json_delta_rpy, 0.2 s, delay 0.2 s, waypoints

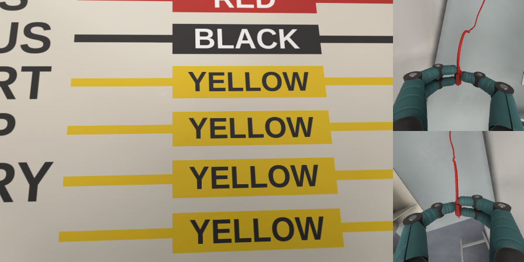R 635 -102 1021, 5 3 -100, 96 -29 4, 5, tips 0 -13 130, 12 7 130, -12 11 131. L 686 190 981, 8 -38 -92, -99 -17 -1, 6, tips 0 12 129, 12 -10 131, -12 -12 131. Base. Head 0 23. Camera 193 0 982, 92 0 -39, 0 -100 0

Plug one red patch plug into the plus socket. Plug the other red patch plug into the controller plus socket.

{"right": {"position": {"x": -19.5, "y": 43.5, "z": 84.0}, "rotation": {"roll": 22.9, "pitch": -5.4, "yaw": -8.5}, "grip": 0.00, "thumb": {"thumb_x": 0.0, "thumb_y": 19.5, "thumb_z": -14.5}, "index": {"index_x": 0.0, "index_y": -15.0, "index_z": -10.0}, "middle": {"middle_x": 0.0, "middle_y": -16.6, "middle_z": -9.6}}, "left": {"position": {"x": 12.5, "y": -4.3, "z": 53.4}, "rotation": {"roll": -16.0, "pitch": -2.1, "yaw": 14.3}, "grip": 0.00, "thumb": {"thumb_x": 0.0, "thumb_y": -17.8, "thumb_z": -13.1}, "index": {"index_x": 0.0, "index_y": 14.9, "index_z": -9.2}, "middle": {"middle_x": 0.0, "middle_y": 17.5, "middle_z": -10.3}}, "base": {"forward": -0.6, "left": 0.1, "turn_left": 0.0}}
